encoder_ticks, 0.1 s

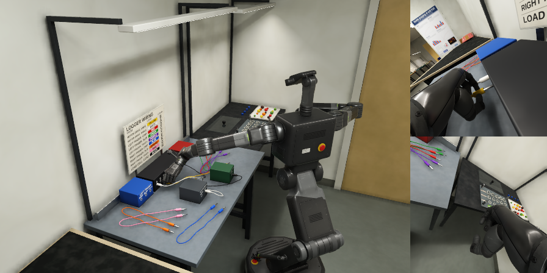R joints 80 68 -86 120 61 -56 40, 445 -243 999, 0 0 -100, 94 34 0, 16, tips 17 25 106, 17 69 108, 6 43 74, -10 40 66, -22 39 60. L joints 59 64 -90 62 45 -94 146, 329 697 850, -9 38 -92, 65 -68 -34, 0, tips 18 -36 106, 19 -57 108, 7 -45 63, -10 -43 55, -22 -42 51. Torso joints 356. Base. Camera -1291 1092 1947, 84 -34 -43, -38 -93 -1
2957,2825,1066,3416,2741,1412,2498,16,17,25,106,17,69,108,6,43,74,-10,40,66,-22,39,60,2714,2782,1019,2755,2555,975,3704,0,18,-36,106,19,-57,108,7,-45,63,-10,-43,55,-22,-42,51,356,0,0,2048

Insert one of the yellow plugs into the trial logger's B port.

2957,2825,1066,3416,2741,1412,2498,16,17,25,106,17,69,108,6,43,74,-10,40,66,-21,39,60,2715,2777,1019,2743,2553,979,3698,0,21,-59,91,24,-35,92,7,-45,63,-10,-43,55,-21,-41,51,356,0,0,2048
